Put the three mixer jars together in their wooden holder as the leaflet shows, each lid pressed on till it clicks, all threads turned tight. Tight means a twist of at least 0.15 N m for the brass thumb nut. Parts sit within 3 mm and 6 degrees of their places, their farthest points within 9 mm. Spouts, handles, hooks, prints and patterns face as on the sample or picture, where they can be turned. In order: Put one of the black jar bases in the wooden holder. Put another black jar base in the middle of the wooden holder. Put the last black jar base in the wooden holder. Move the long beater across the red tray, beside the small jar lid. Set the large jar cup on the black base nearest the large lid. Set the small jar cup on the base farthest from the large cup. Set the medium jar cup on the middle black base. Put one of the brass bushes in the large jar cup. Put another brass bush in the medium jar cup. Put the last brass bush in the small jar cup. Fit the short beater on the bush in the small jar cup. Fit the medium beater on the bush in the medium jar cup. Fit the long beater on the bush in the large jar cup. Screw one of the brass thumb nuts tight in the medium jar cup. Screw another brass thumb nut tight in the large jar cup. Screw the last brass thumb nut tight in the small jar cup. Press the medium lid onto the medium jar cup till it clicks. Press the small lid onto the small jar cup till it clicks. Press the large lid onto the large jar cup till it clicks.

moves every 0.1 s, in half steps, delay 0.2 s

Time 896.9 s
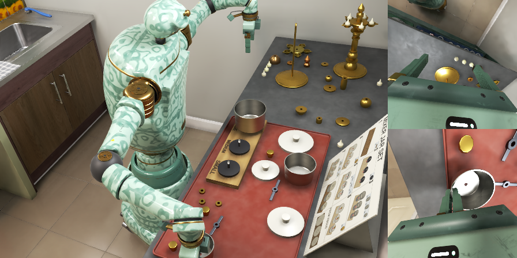C539 R479752410502600509523491597004e421689449 L544717659500600500525500597110e502685713

R504482511
R514470531
R527466560
R537466583
R542466596502502500500
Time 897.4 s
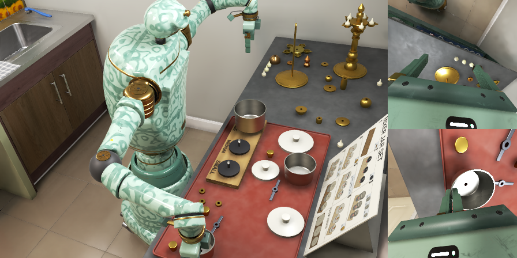C539 R480749413502600509523491597004e420689449 L544717659500600500525500597110e502685712

R546468601
R546472601502502498500
R545474603
R545474603502502500500
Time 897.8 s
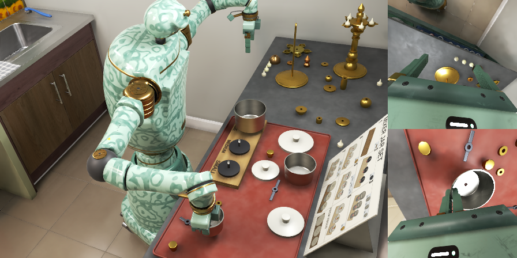C539 R489742431502600509524491597004e419688449 L544717659500600500525500597110e502685712

R547476605
R547480603502502500500
R547480605
R547482605500502500500e566494495
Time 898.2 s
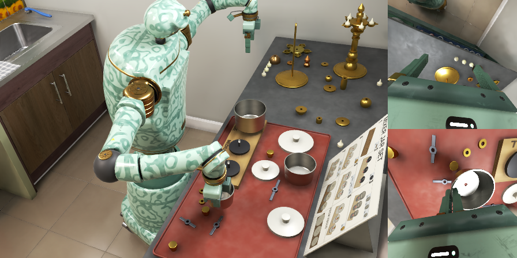C539 R498737452502600509525491596004e425689448 L544717659500600500525500597110e502685712

R547484603e573492500
R544488596
R535492582502502498500
R524496556
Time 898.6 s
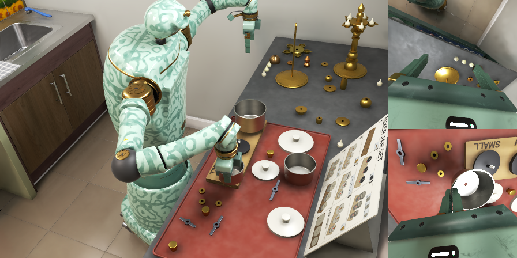C539 R508734474502600508526491596004e438688447 L544717659500600500525500597110e502685712

R515498529
R506498513
hold
R498498500
